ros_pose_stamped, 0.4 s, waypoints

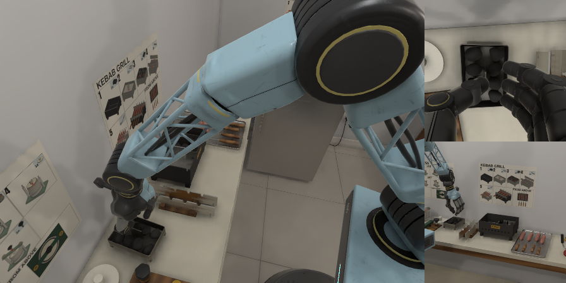R 727 216 970, 21 -9 -97, 10 -99 12, 18, tips 0 -22 176, 30 20 178, 0 20 178, -30 20 178. Base. Camera 350 505 1658, 31 -68 -66, -89 -45 4
pose: {position: {x: 0.7269, y: 0.2160, z: 0.9703}, orientation: {x: 0.992, y: 0.055, z: 0.103, w: 0.054}}
gripper: {position: 0.0183}
thumb: {thumb_x: 0.0000, thumb_y: -0.0219, thumb_z: 0.1762}
index: {index_x: 0.0303, index_y: 0.0195, index_z: 0.1782}
middle: {middle_x: 0.0000, middle_y: 0.0197, middle_z: 0.1782}
ring: {ring_x: -0.0303, ring_y: 0.0197, ring_z: 0.1782}
base: {forward: 0.0000, left: 0.0000, turn_left: 0.000}

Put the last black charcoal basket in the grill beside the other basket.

pose: {position: {x: 0.7242, y: 0.2320, z: 0.9585}, orientation: {x: 0.991, y: 0.054, z: 0.096, w: 0.076}}
gripper: {position: 0.0186}
thumb: {thumb_x: 0.0000, thumb_y: -0.0222, thumb_z: 0.1761}
index: {index_x: 0.0303, index_y: 0.0192, index_z: 0.1781}
middle: {middle_x: 0.0000, middle_y: 0.0198, middle_z: 0.1781}
ring: {ring_x: -0.0303, ring_y: 0.0198, ring_z: 0.1782}
base: {forward: -0.0008, left: 0.0000, turn_left: 0.000}
